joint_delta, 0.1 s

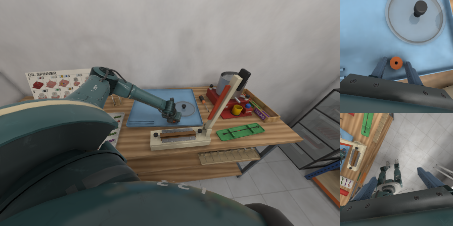R joints 157 34 -121 89 -39 105 -134, 370 -193 1387, 0 0 -100, 0 -100 0, 110. L joints 82 57 -119 93 -133 46 83, 519 370 866, 43 17 -88, 34 -94 -1, 50. Torso joints 488. Base. Head 39 43. Camera 94 53 1421, 57 47 -68, 63 -77 0

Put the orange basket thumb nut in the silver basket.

L497498501495500497499460 B500500500 E500500
